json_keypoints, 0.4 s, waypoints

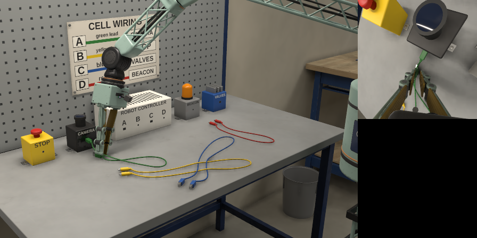R 793 -697 33, 32 12 -94, -88 -32 -34, 18. Base. Camera 1589 652 711, -62 -71 -34, -75 66 0
{"arm": {"points": [754.6, -711.2, 146.4, 809.4, -691.0, 39.9, 775.7, -703.2, 27.1]}, "base": [0.0, 0.0, 0.000]}

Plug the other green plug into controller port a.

{"arm": {"points": [762.4, -708.5, 141.7, 817.7, -688.7, 35.3, 784.0, -700.8, 22.4]}, "base": [0.1, 0.0, 0.000]}
